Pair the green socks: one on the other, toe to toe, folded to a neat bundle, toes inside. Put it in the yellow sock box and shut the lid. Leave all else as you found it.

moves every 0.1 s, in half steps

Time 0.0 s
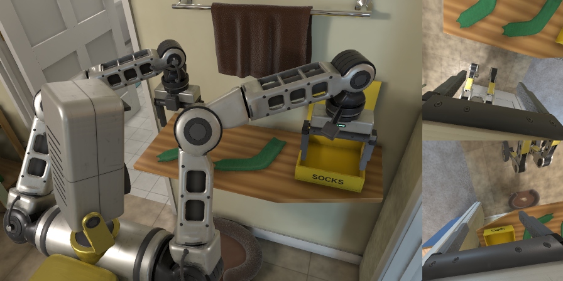C539 R555626375500600500407500536110e486589366 L469636429500600500594500465110e402595407

hold
R498504497497500502500
R493516485486500504500
R486532466468498509500
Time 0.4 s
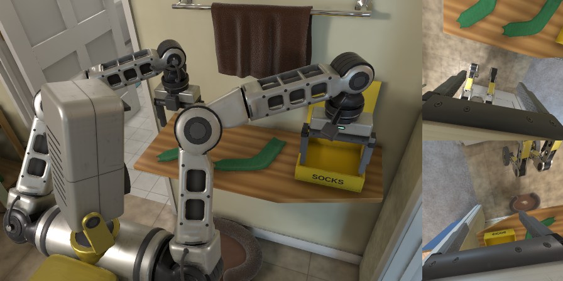C539 R554628373498600493407501536110e486589367 L469636429500600500594500465110e402595407

R477544444449496516500
R465546425433496525500
R454536416421496533500
R448514417415498537500e496552564
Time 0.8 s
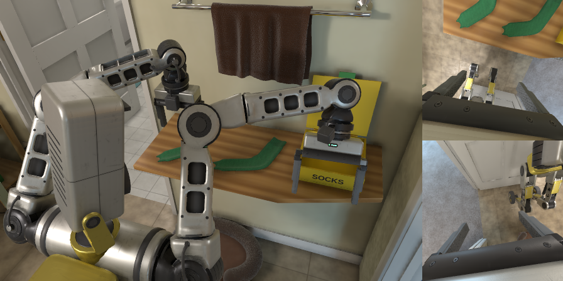C539 R546637357480582446405499532110e485597378 L469636429500600500594500465110e402595407

R445494428416500539500
R450478444424502536500
R458472463438502532500
R470474479456504523500
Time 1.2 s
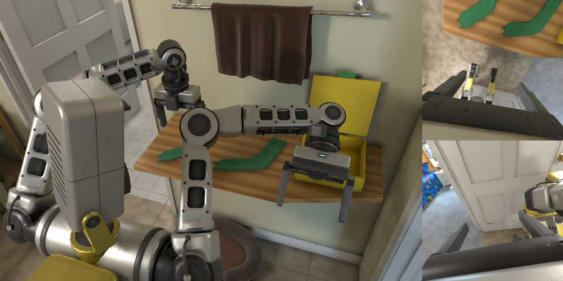C539 R537633347465542416407493535110e484608389 L469636429500600500594500465110e402595407

R485484491474502514500
R493492497
hold
R500500500
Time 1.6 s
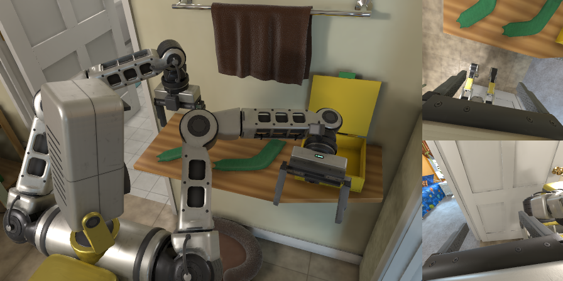C539 R534631346462530412407491537110e483610391 L469636429500600500594500465110e402595407

hold
hold
L498504501
L490524499500496500500
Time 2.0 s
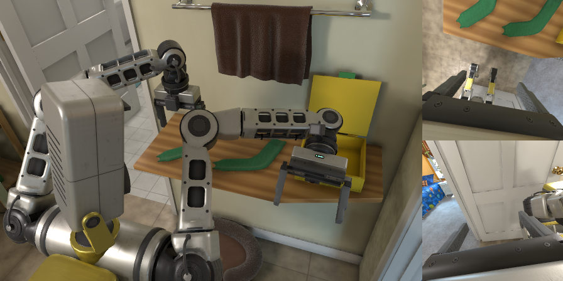C539 R535631346462530412407491537110e483610391 L469636429500600500594500465110e402595407

L481550500500490500500
L463572502500482500500
L448586504500476500500
L432588505500472500500e429498526
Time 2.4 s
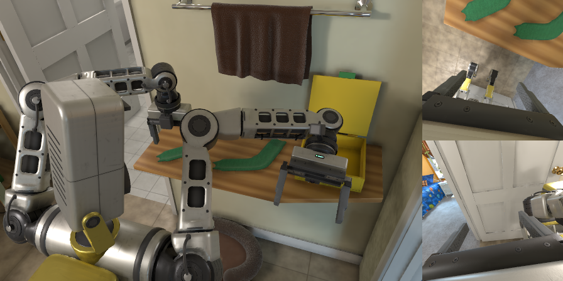C539 R535631346462530412407491537110e483610391 L462650430500600500597500476110e392593410

L422584507500470500500e422506530
L411574509500466500500e416512532
L408564511500466500500e411520532
L414550509500468500500e417522526
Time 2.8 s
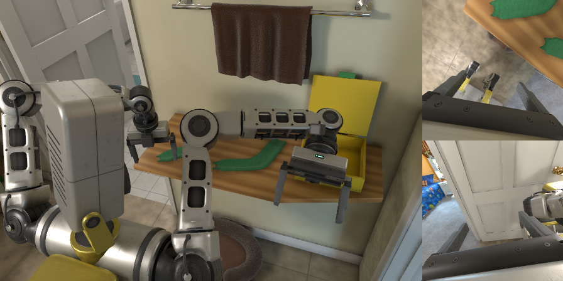C539 R535631346462530412408491537110e483610391 L441668432501600500600499503110e374596417

L427538508498474501500e429524523
L458520505498484501500e459518514
L485508502
hold
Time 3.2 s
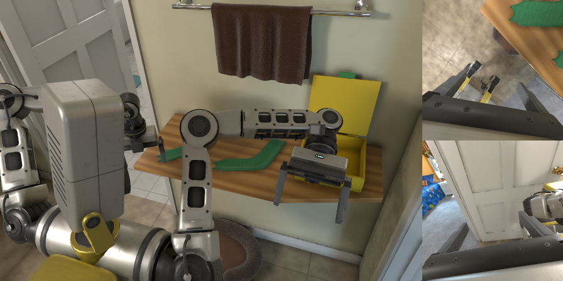C539 R535631346462530412407491537110e483610391 L434671433500600500599500513110e364599420

L500498500
hold
hold
Re500516512
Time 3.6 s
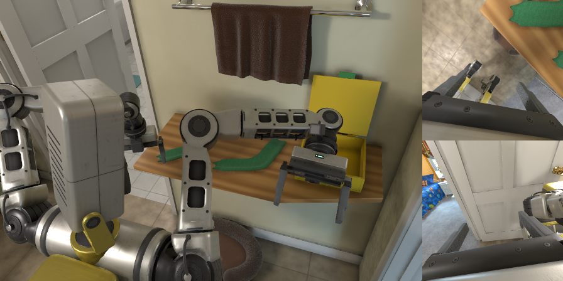C539 R535631346462530412407491537110e483610391 L434671433500600500599500513110e365599420

Re500544531
Re502566541
Re507574541
Re512576535
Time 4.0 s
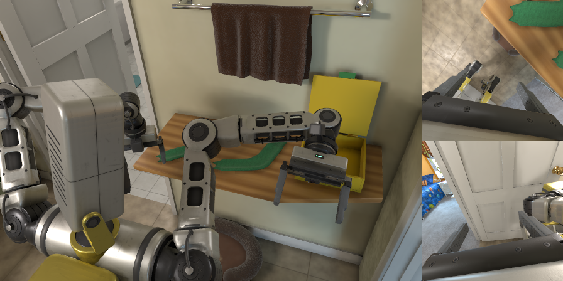C539 R535631346462530412408491537110e484622399 L434671433500600500599500513110e365599420

Re516580530
Re522580524
Re525576517
Re531576511
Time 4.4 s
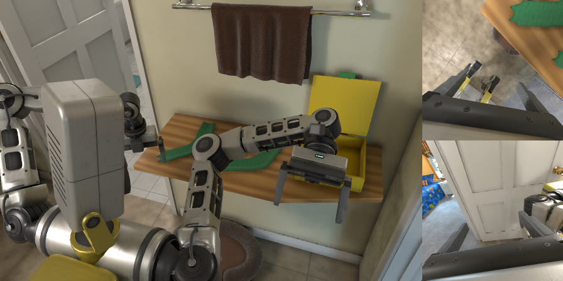C539 R535631346462530412407491537110e488639404 L434671433500600500599500513110e365599420

Re535580506
Re542576499
Re545574493 Le499504498
Re553572486
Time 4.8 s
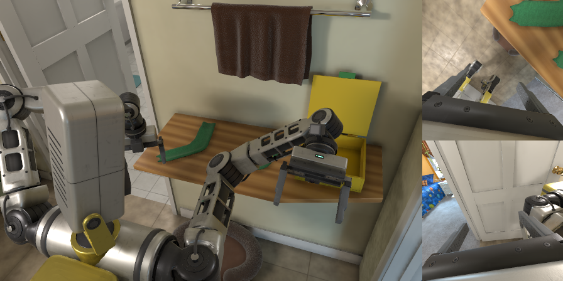C539 R535631346463530412407491537110e497655404 L434671433500600500599500513110e364600420

Re557570478
R499502498500502500500e556568472
Re559562465
Re562556459
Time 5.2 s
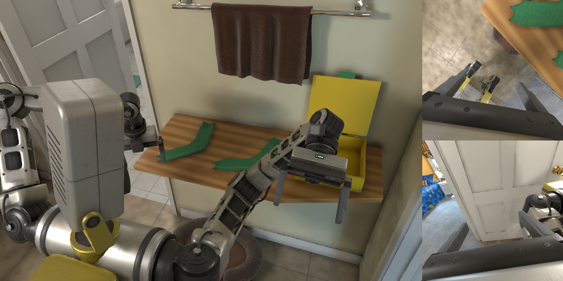C539 R535631346462530413408492537110e509669398 L434671433500600500599500513110e365599420

Re559544458
Re539526471
hold
hold
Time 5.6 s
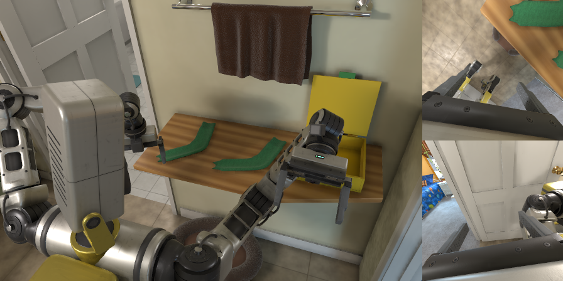C539 R535631346462530413408491537110e517675392 L434671433500600500599500513110e365599420

R477486512494510502500e491492508
R454470524488520503500e479488516
R430456539482530505500e469484522
R418450549477536505500e462478526
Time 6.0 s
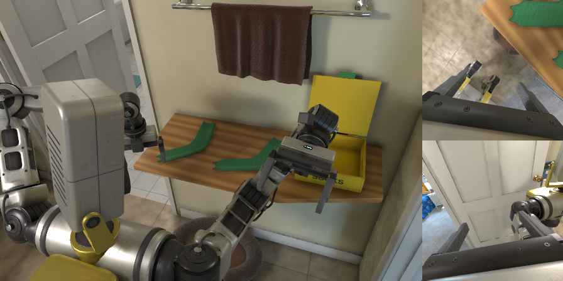C539 R524624352447520417415494553110e513673395 L434671433500600500599500513110e365599420

R420454553476534503500e479498511
R432464550479530501500e535528473
R436474552482528497500e550532464
R429482568481532493500e530520476
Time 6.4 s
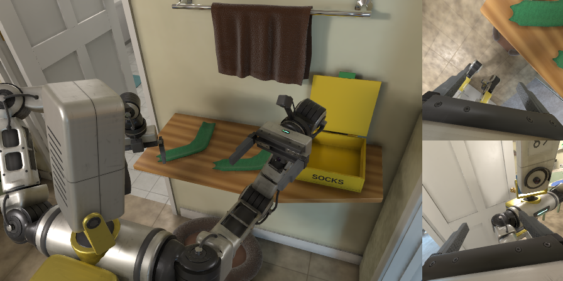C539 R509617364430509429429504570110e516676393 L434671433500600500599500513110e365599420

R423486584481536488500e525510480
R430502591484536482500e563504453
R444518595488536474500e585488437
R458536595495536470500e594468424
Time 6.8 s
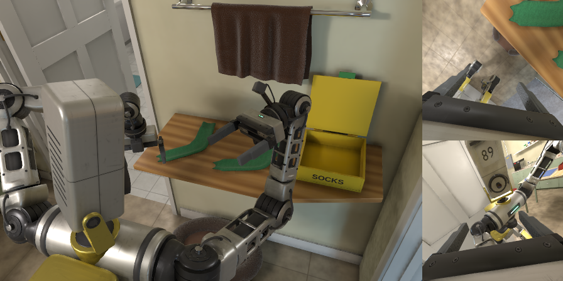C539 R496617381417513445448519583110e526676385 L434671433500600500599500513110e365599420

R470548592500536467500e583450429
R481558594504538465500e559450447
R485566597505540464500e537456465
R485570599508540464500e529460470
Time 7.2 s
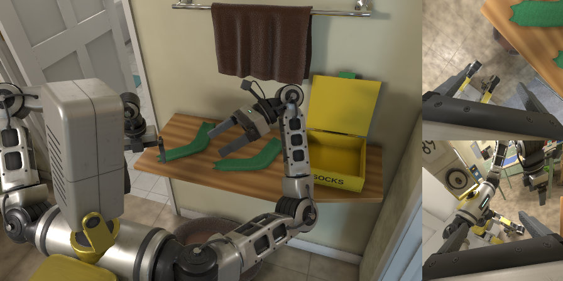C539 R490631404412538472481527594110e539666374 L434671433500600500599500513110e365599420

R485570599508540467500e523462473
R486570601507540470500e514470484
R486572601506538472500e502486499
R483566593505534478500
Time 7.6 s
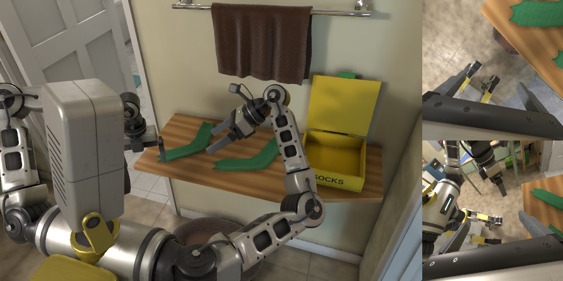C539 R487646425418558497513524596110e541660371 L434671433500600500599500513110e365599420

R483556582504528483500
R489538554503518489500
R496516524501508494500
R499502506502504499500
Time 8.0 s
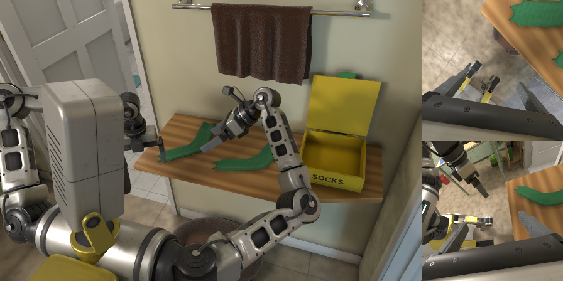C539 R485652434423563506525521594110e540661374 L434671433500600500599500513110e365599420

hold
hold
R502500499 B505500500
B516500501
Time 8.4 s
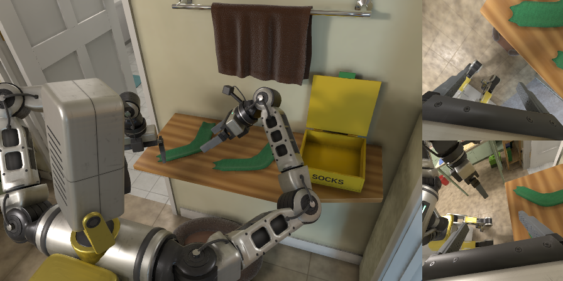C539 R485652435423563507526520594110e540661374 L434671434500600500599500513110e365599421

B532500502
B546500504
B554500504
B556500504
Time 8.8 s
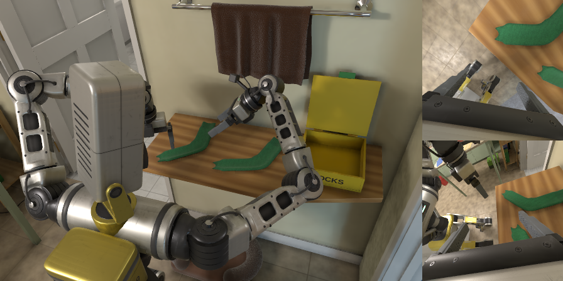C539 R491652454423563506525521595110e546661391 L440671453500600500599500514110e370599436

B553500504
B544500503
B530500502
B514500501
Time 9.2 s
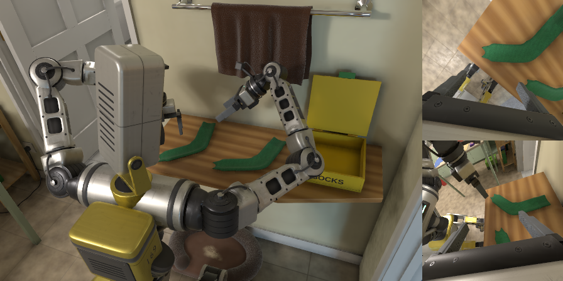C539 R497652471422563506524521595110e552661410 L445671469500600499599500514110e376599454

hold
hold
hold
hold
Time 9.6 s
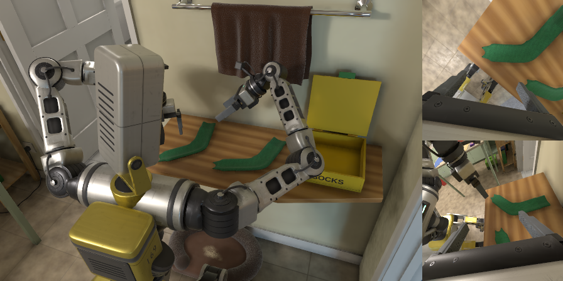C539 R496652470423563506524521595110e552661411 L445671468500600500599500514110e376599454

hold
R495516522500506496460 L495510503500496500460
R490534549500512488460 L489522509500494500460
R483552574499518484460 L484532515500492500460e489518516
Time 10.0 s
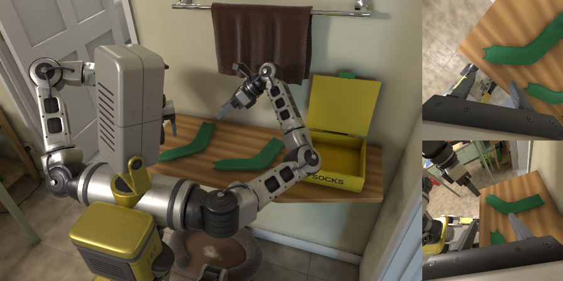C539 R495657477426567510530519593057e551661413 L444674470500600500598500517063e376600455

R481562590500522481466 L483538518500488500463e484526524
R479570598502526480500 L478548521500486500500e483526522
R478570601504526481500 L476554522500484500500e482532523
R478570601504528481500 L477556519500486500500e482538528
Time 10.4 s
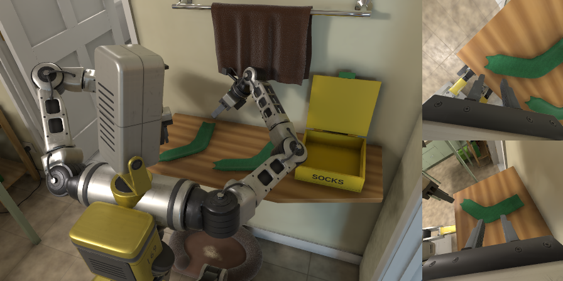C539 R491672498439576522549513586035e543661422 L439685474500600500596500528036e372606460

R480570600505528482500 L482560516500488500500e484544531
R479572598507528484500 L489560512e491544531
R479578594507526484500 L494560506501496502500e500536526
R477586580507522489500 L497552502e502532522
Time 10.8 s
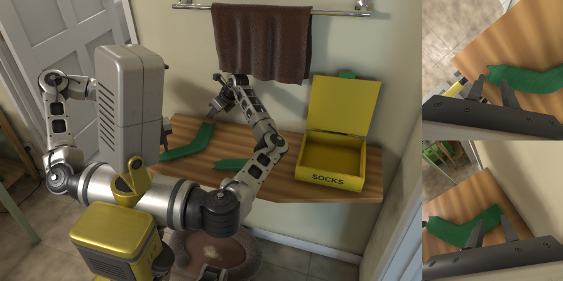C539 R486687518454582535565503576035e532661431 L437697476500600500595501532036e370614466

R478590563506516491500 L500544500e499534522
R482578542504510495500 L500532500
R484558524 L500524500
R493532511 L500512500
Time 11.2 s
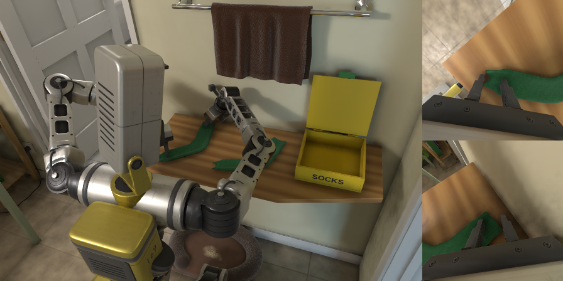C539 R483702526459582540569500572035e523666435 L437704476499600500595501532035e371620469

L500504500
R500502500
hold
hold
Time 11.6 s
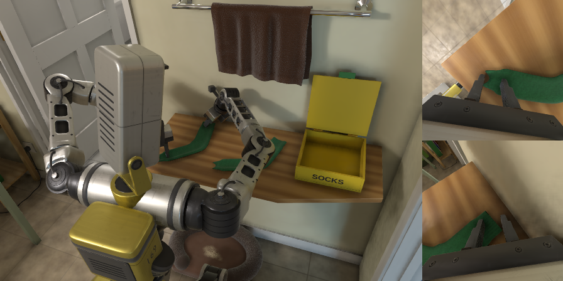C539 R483702526459582540569500572035e523667435 L437704476500600500595500532035e371620469

hold
hold
hold
hold
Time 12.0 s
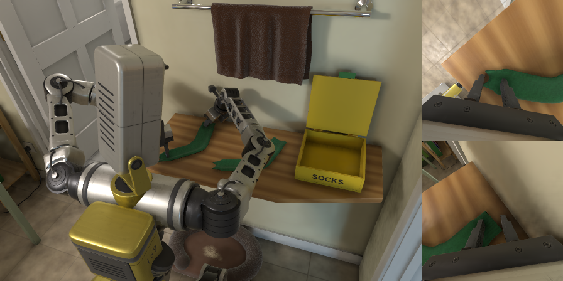C539 R483702526459582540569500572035e523667435 L437704476500600500595500532036e371620469

hold
hold
hold
hold
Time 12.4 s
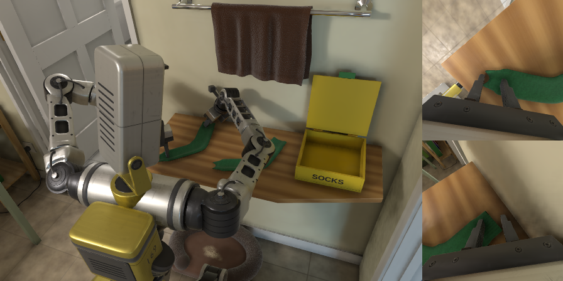C539 R483702526459582540569500572035e523667435 L437704476500600500595500532036e371620469

hold
hold
hold
hold
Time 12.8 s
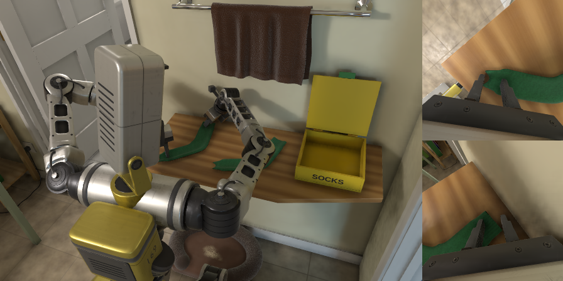C539 R483702526459582540569500572035e523667435 L437704476500600500595500532036e371620469

hold
hold
hold
hold
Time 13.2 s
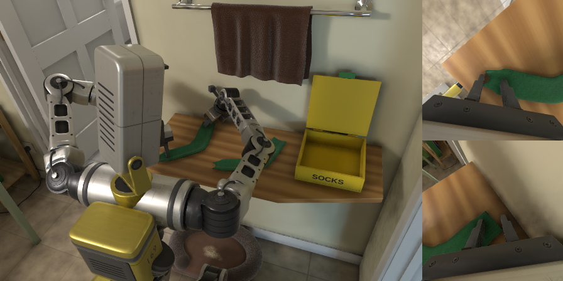C539 R483702526459582540569500572035e523667435 L437704476500600500595500532036e371620469

hold
hold
R493506493500500500464 L509506504500500500465
R486508485 L520508506
R489508486 L520506506
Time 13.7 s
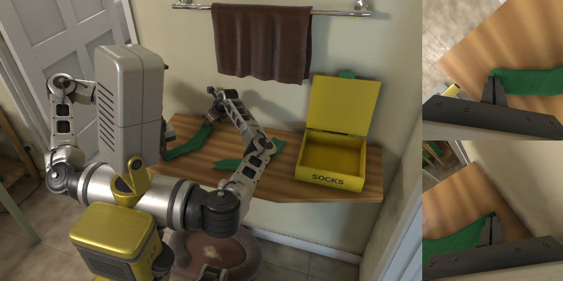C539 R481702524458581541569500572002e524668434 L440704477500600500595500532003e373620470

R493504488 L509502504
R493484485 L503482493
R498460478497500499500 L501454483
R506432461497502499500 L505426466502502499500
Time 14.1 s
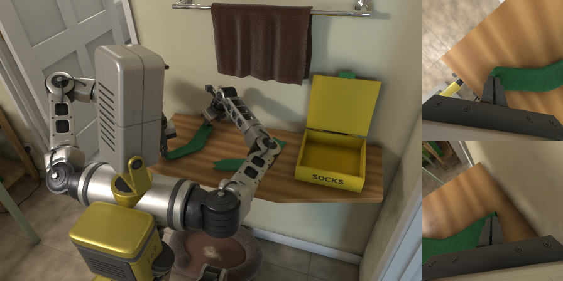C539 R480697520459582540570500572002e527667433 L440698475500600500595500532003e373618469

R519420443496504498500 L512416452502506499500e494456471
R537426432495506496500 L530422446503508498500e516454473
R559438428493508497500 L547438447504512500500e537460479
R580456431491510496500 L566458454504514500500e558470487
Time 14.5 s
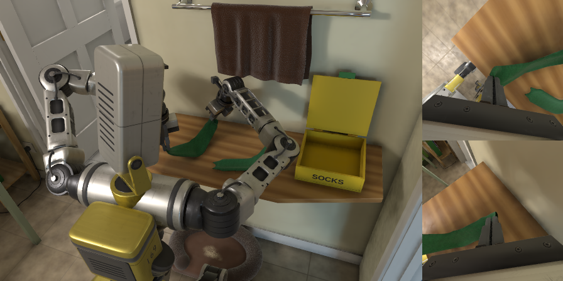C539 R489682506463584539573501568002e539661425 L448682463501600503597498525003e376609464

R594470439490512495500 L579472464506514498500e573478492
R604482447491512494500 L587484473506516498500e581486494
R608490451491514494500 L589492477506516498500e586494493
R609498452490514495500 L592498480508516497500e585500492
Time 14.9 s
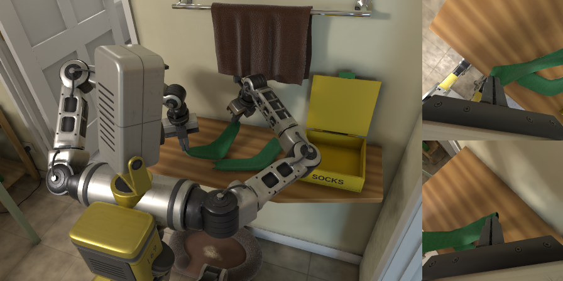C539 R511679494471588537580502560002e551659414 L466679457502600508599497514003e393606462

R609500455491514494500 L591500483508516497500e584504487
R609506455491514494500 L592506485508518497500e585508484
R607512456491514494500 L591512483508518497500e585514482
R605520457493512493500 L588520482508516497500e582520479
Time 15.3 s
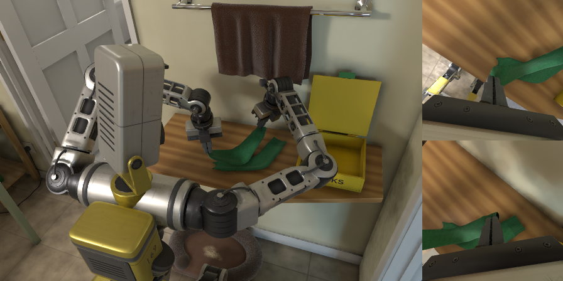C539 R534681485478592534586501552002e558658402 L486681454505599513600495501003e412608458

R599526459494512494500 L584524483506514498500e578526477
R582526465495512496500 L570524487506512498500e565524480
R559522474495508496500 L550522490504510500500e547520485
R531512485498504497500 L525514494
